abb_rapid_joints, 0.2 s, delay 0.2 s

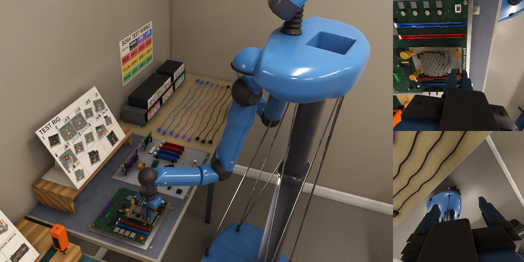R joints 35 0 114 0 -113 -18, 360 -411 95, 0 0 -100, -29 -96 0, 94. L joints 56 5 102 0 -107 -144, 293 533 65, 0 0 -100, -100 -4 0, 13. Torso joints 831. Base. Camera -344 1247 1178, 42 -70 -58, -83 -55 5
T_ROB_R: MoveAbsJ [35.1,-0.3,113.8,0.3,-113.4,-18.0], vmax, fine, tool0;
T_ROB_R: g_MoveTo 94.0;
T_ROB_L: MoveAbsJ [56.2,4.8,102.1,0.0,-106.8,-143.8], vmax, fine, tool0;
T_ROB_L: g_MoveTo 13.2;
Set_torso [831.4];
Set_base [0.0,0.0,0.0];

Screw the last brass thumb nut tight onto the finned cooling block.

T_ROB_L: g_MoveTo 28.2;
Set_base [0.0,-0.1,0.0];
